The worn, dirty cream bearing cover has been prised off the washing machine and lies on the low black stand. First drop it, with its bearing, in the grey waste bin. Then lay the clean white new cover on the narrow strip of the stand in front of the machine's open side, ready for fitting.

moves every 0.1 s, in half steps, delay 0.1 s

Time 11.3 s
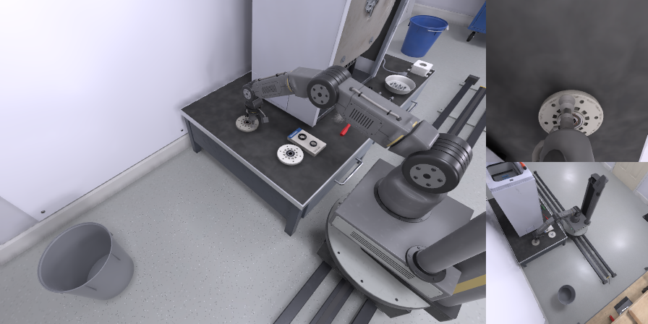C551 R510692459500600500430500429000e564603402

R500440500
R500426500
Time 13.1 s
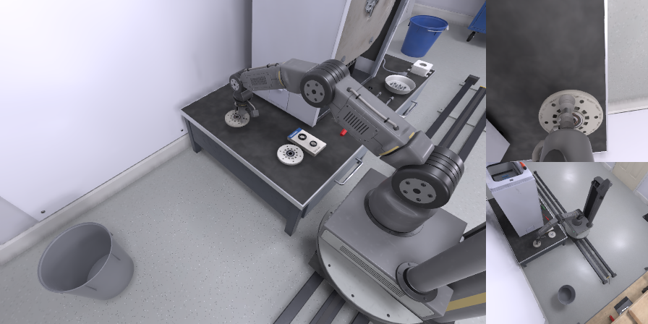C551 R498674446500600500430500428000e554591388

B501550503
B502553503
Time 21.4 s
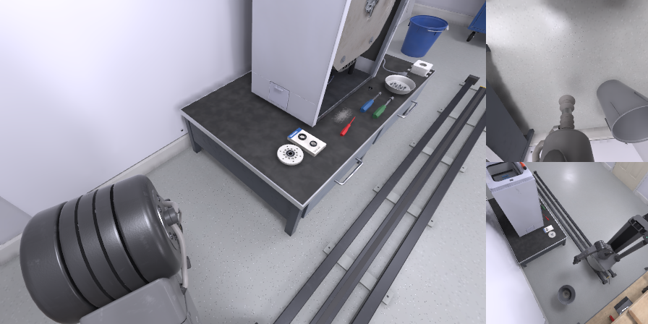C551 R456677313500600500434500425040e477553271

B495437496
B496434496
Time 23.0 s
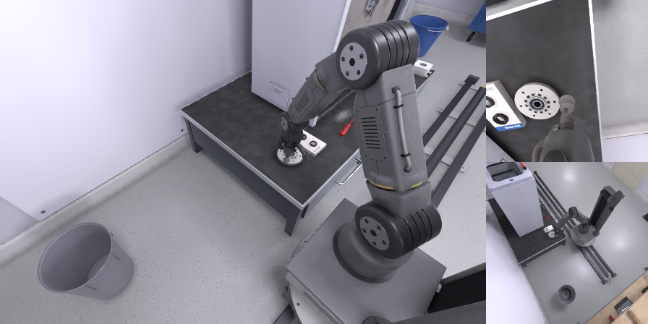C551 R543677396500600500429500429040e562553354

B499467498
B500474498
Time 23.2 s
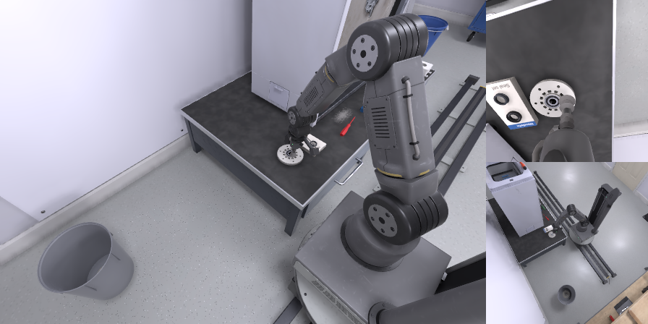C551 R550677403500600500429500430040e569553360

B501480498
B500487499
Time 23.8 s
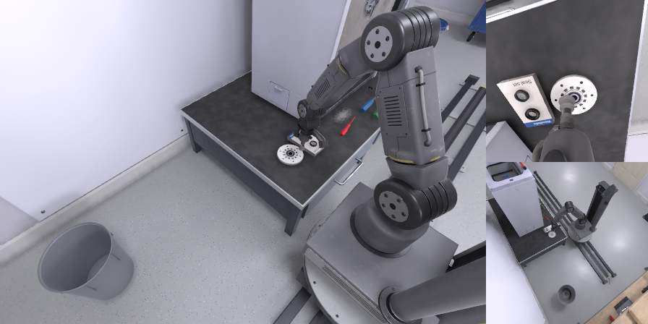C551 R558677410500600500429500430040e576553367

R495524497
R493548493
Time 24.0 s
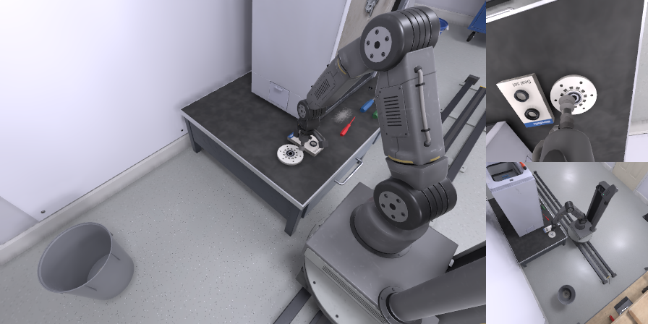C551 R558677410500600500429500430040e576554367

R493558493
R495558495
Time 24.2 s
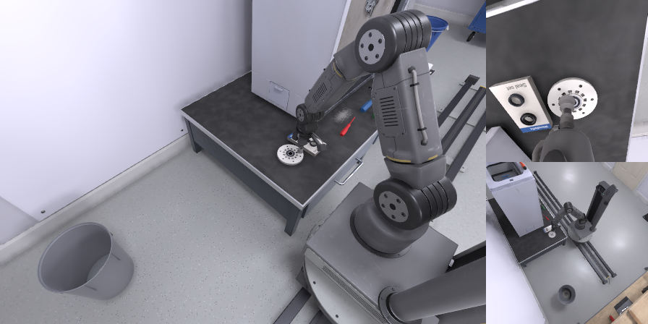C551 R557682409500600500429500430000e574557370

R497544496
R500528498
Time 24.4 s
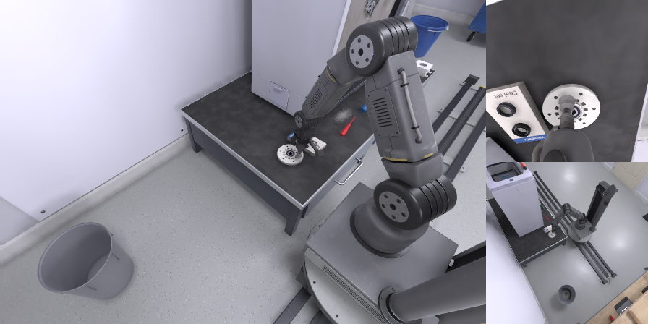C551 R556689409500600500429500430000e572561374

R500512500
hold
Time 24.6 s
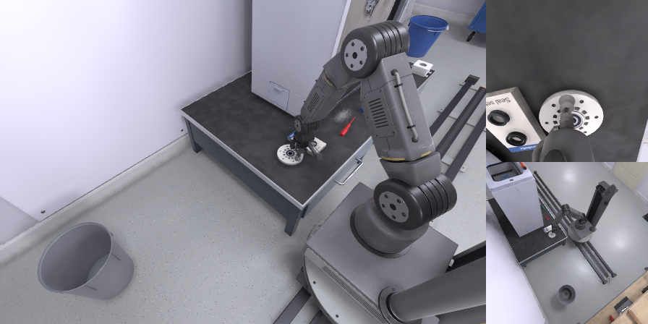C551 R556692408500600500429500430000e571563376

R500504500
hold
R500500500
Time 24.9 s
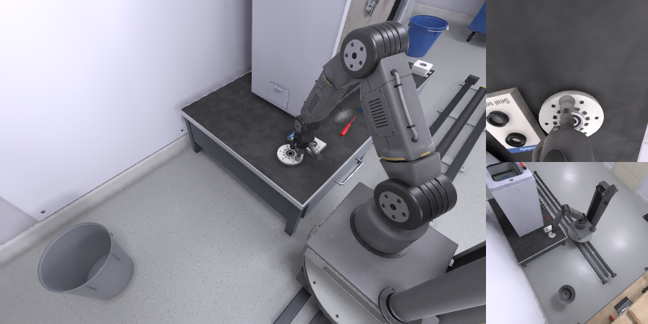C551 R556692408500600500429500430000e571563376

R500482500
R502456502
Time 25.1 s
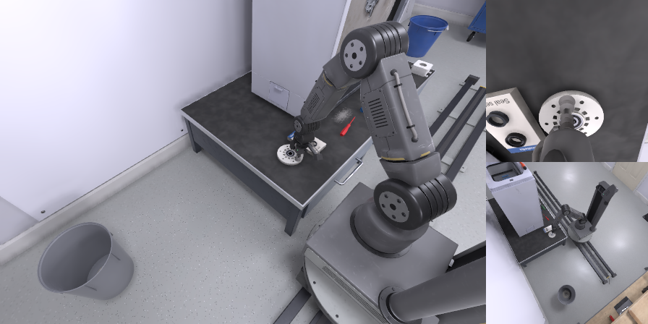C551 R556692408500600500429500430000e571563376

R516434511
R532426518
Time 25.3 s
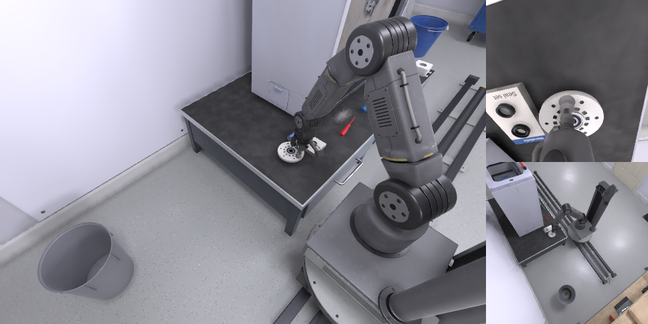C551 R557686409500600500429500430000e572560373

R543448522
R545478524
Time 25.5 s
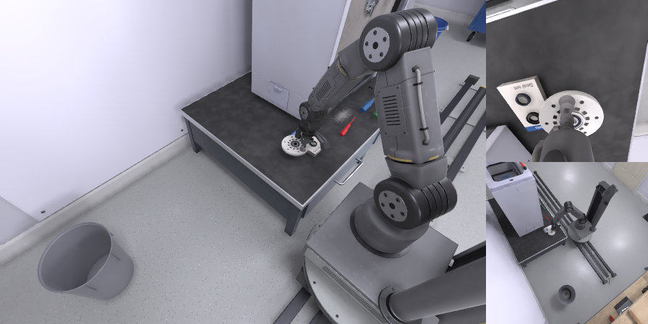C551 R561678411500600500429500430000e576555369

R530494517
hold
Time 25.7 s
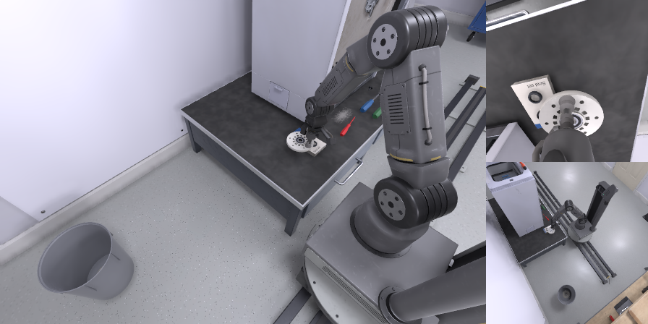C551 R566677414500600500429500430000e580554369

hold
R500500500
R504500501
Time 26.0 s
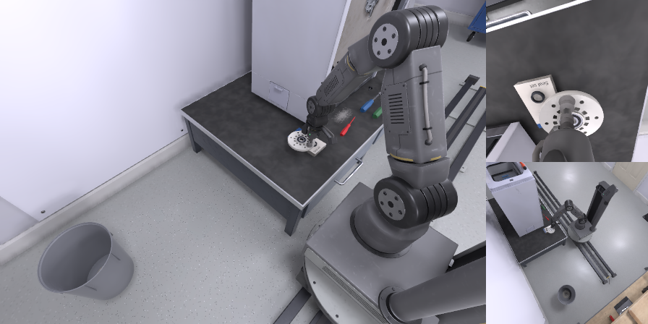C551 R566677414500600500429500430000e581554369

R527500511
R552500525
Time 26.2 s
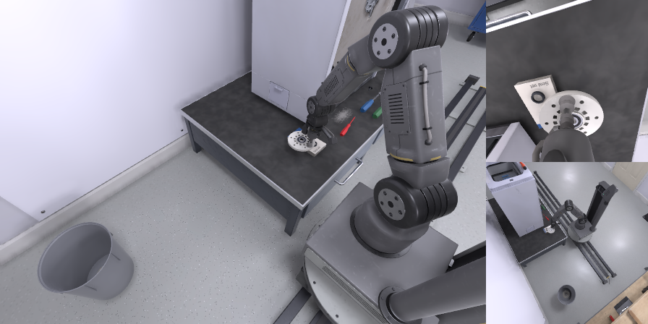C551 R566677414500600500429500430000e581554369

R576498534
R593498541
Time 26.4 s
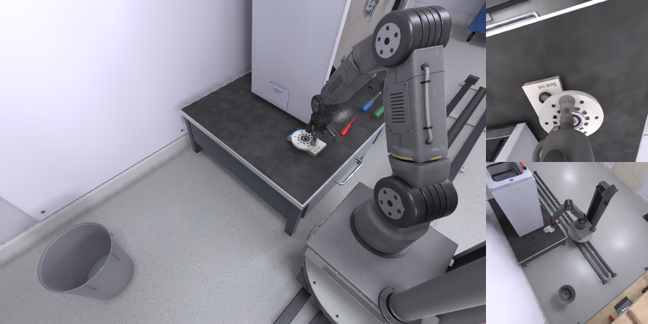C551 R572677417500600500429500430000e584554371

R598500544
R598500544
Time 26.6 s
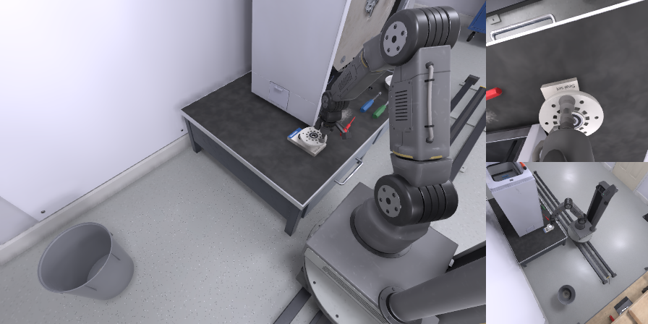C551 R582677421500600500429500430000e589555373

R596498547
R597500549
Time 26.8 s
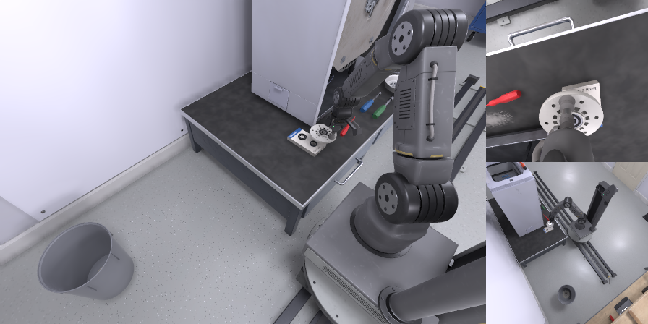C551 R593677426500600500429500430000e595556375

R595500551
R595498551
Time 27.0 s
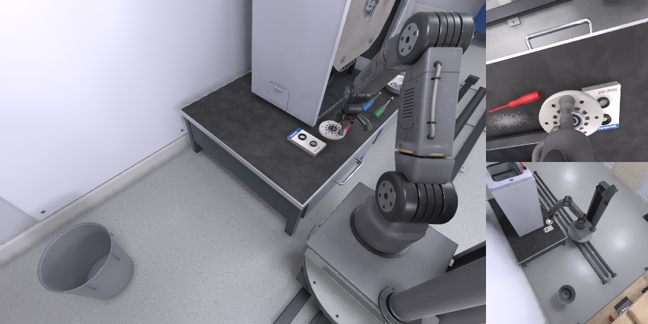C551 R604677432500600499429500430000e601559378

R595498551
R593500551
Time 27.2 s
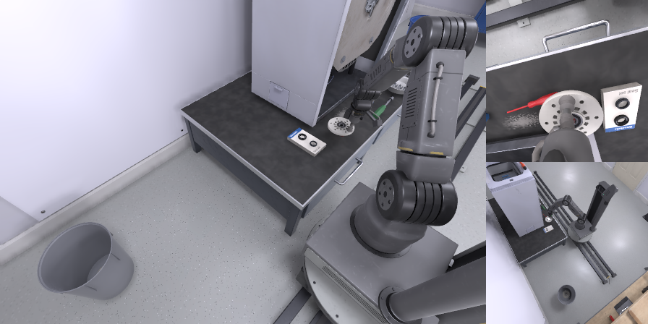C551 R615677437500600499429500430000e606562380

R593500551
R595500551
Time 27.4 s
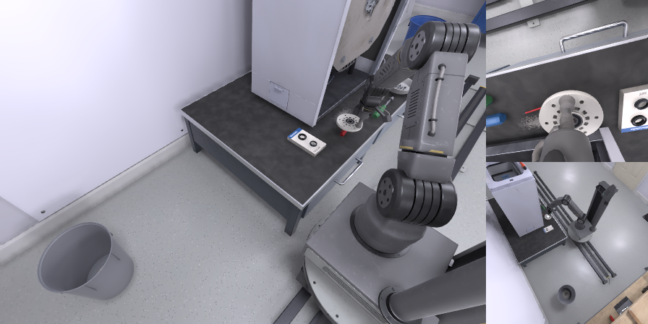C551 R625677443500600499429500430000e612566383

R595500551
R591506550
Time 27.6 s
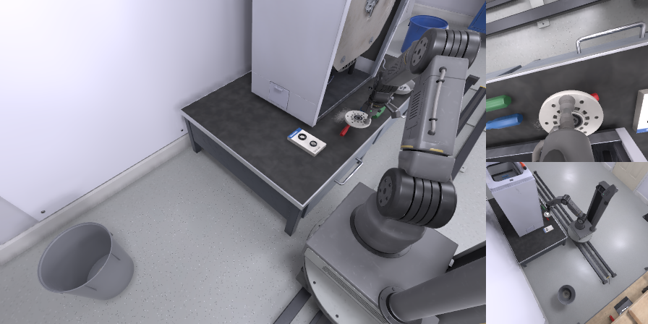C551 R636677449500600499429499430000e617571385

R575530543
R557554530
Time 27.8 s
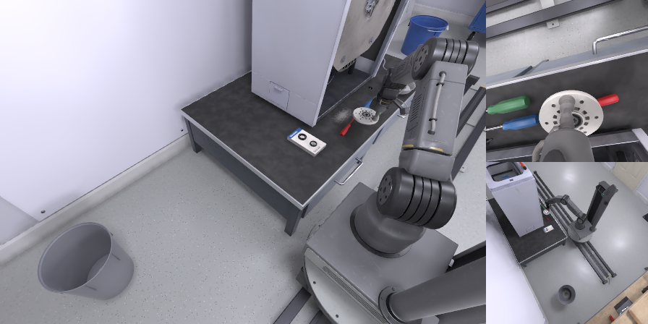C551 R646677454500600499429499430000e622577388

R532554516
R509542506
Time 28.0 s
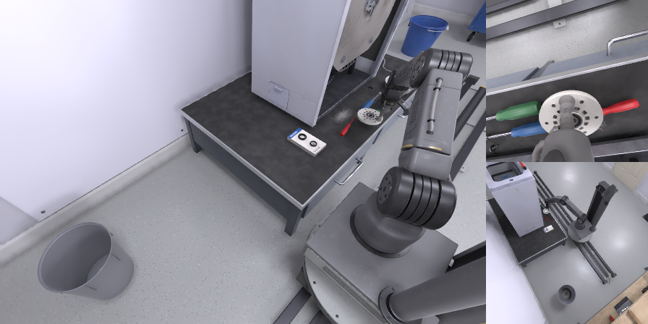C551 R653683458500600499429499430000e626586391

R498534502
R498528500500500500530
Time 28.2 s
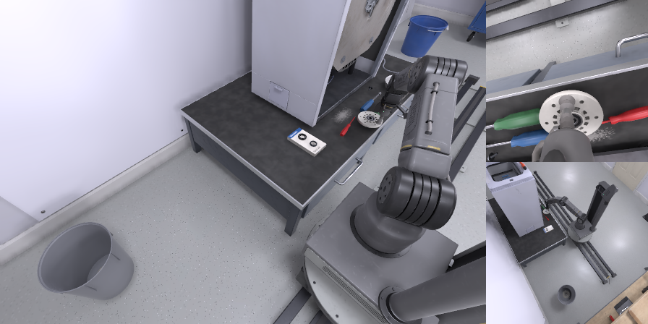C551 R654689459500600500429500430000e627591392

R500518498
R500506500
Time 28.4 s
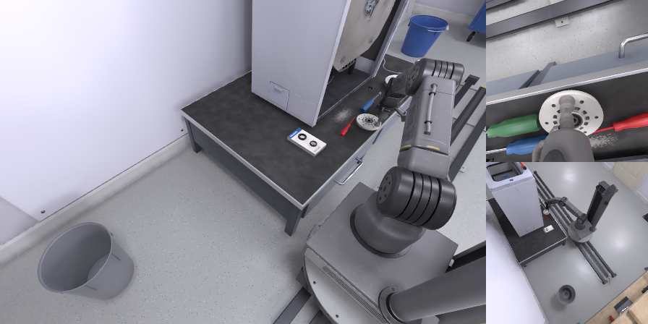C551 R654692459500600499429500430000e627592393

hold
hold
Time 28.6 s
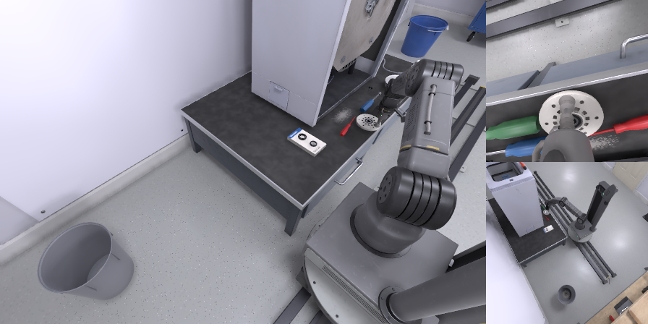C551 R654692459500600500429500430040e627592393

hold
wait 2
R500478500
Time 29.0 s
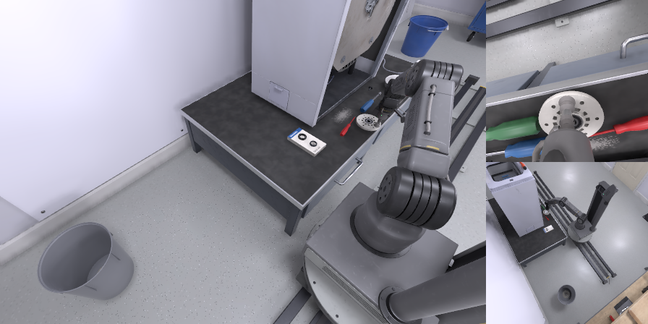C551 R654692459500600500429500430040e627592393

R498452500
R498428500
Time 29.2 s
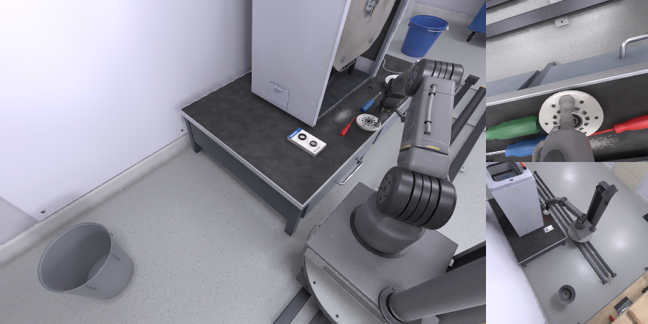C551 R654690459500600500429500430040e627591392

R500414500
R500406500
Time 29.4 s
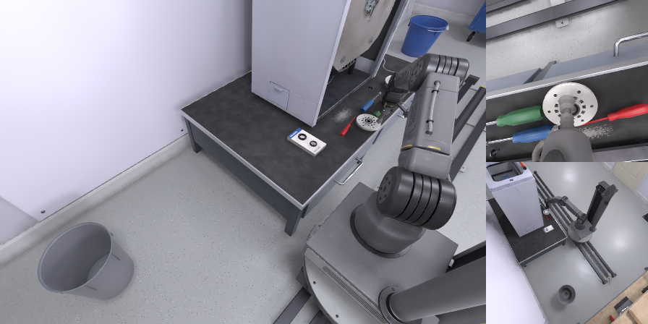C551 R654683459500600500429500430040e626586391

R500408498
R500424500
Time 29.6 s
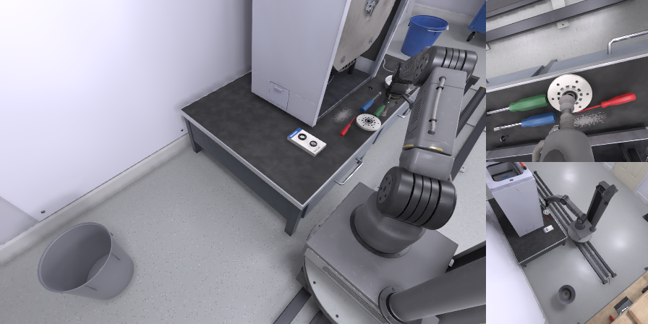C551 R654672459500600500429500430040e625580388

R500444500
R500470500
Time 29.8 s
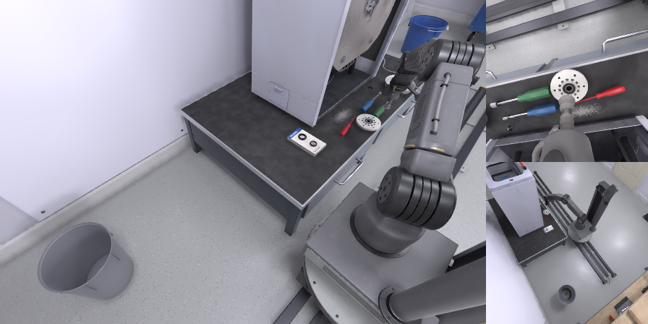C551 R654663459500600500429500430040e624576386

R500490500
hold
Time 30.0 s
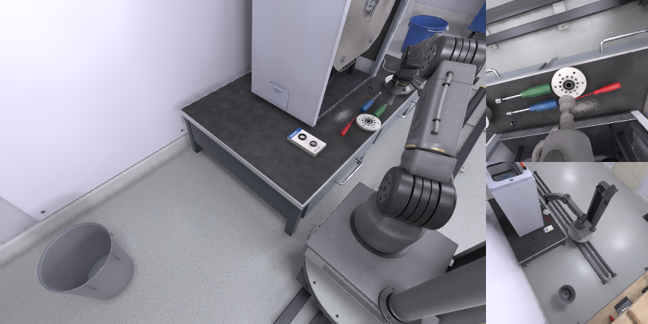C551 R654659459500600500429500430040e624574385

hold
hold
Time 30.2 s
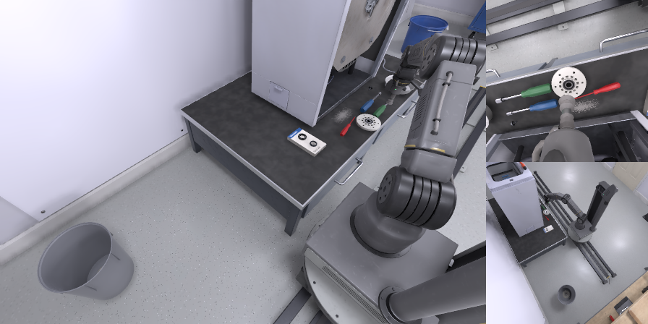C551 R654659459500600500429500430040e624574385

hold
hold
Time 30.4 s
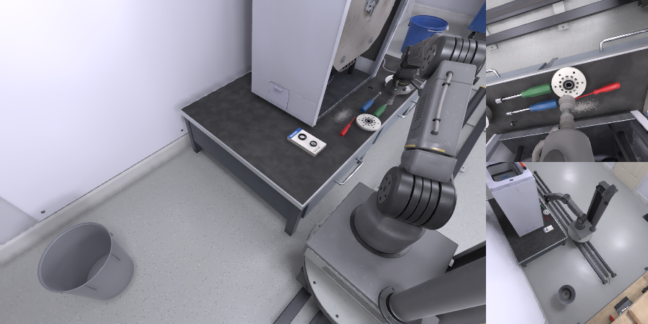C551 R654659459500600500429500430040e624574385

hold
hold
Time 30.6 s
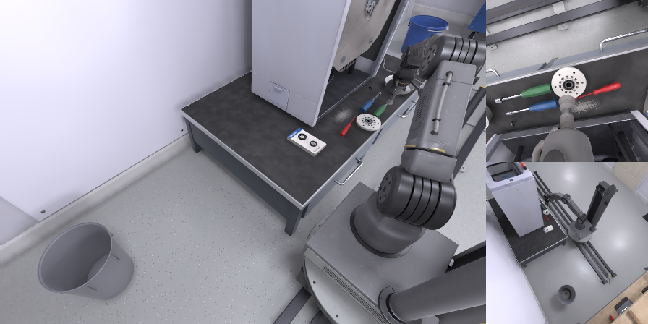C551 R654659459500600500429500430040e624574385

hold
hold
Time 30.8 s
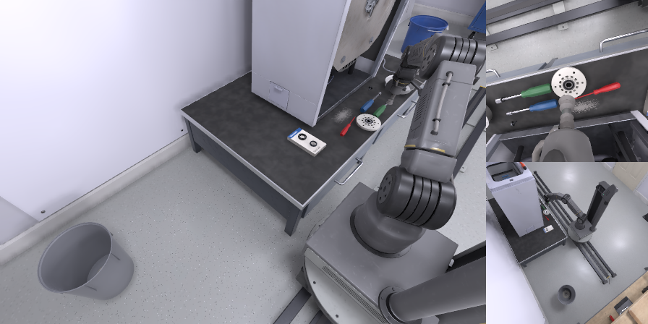C551 R654659459500600500429500430040e624574385

done
